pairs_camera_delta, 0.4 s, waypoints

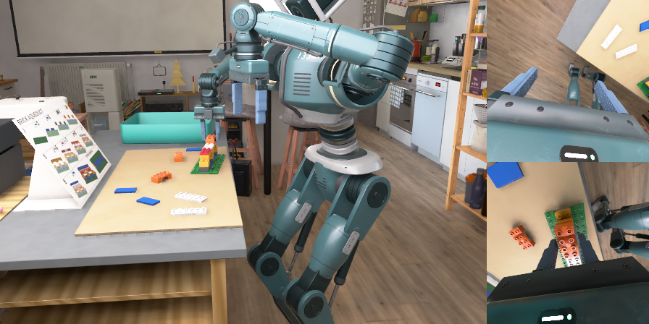R -123 -94 1674, 1 96 28, 100 1 -8, 40. L 12 -110 1008, 1 96 29, -42 -26 87, 110. Base. Camera 487, -2 -96 -29

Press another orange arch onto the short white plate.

R: position x=+0 y=-12 z=-4 rotation rx=-0.1 ry=+0.0 rz=-0.2 grip=+4 | L: position x=+0 y=+0 z=+0 | base forward=+0 left=+0 turn_left=+0.0
